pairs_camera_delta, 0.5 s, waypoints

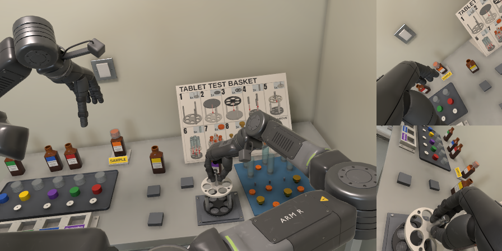R 85 152 882, -2 84 54, -91 -24 34, 0, tips 14 39 124, 24 56 126, 5 53 125, -10 43 56, -22 42 51. L -234 -38 727, 12 85 51, -2 52 -85, 96, tips 15 12 123, 21 -106 124, 4 -106 125, -13 -107 122, -28 -104 102. Base. Camera 721, -11 -85 -51

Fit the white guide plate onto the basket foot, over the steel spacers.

R: position x=+1 y=+11 z=+7 rotation rx=-0.3 ry=-0.2 rz=+0.4 grip=-1 thumb thumb_x=+2 thumb_y=+16 thumb_z=-6 index index_x=-3 index_y=-12 index_z=-5 middle middle_x=+0 middle_y=-4 middle_z=-2 ring ring_x=+0 ring_y=+0 ring_z=+0 little little_x=+0 little_y=+0 little_z=+0 | L: position x=+0 y=+0 z=+0 | base forward=+0 left=+0 turn_left=+0.0
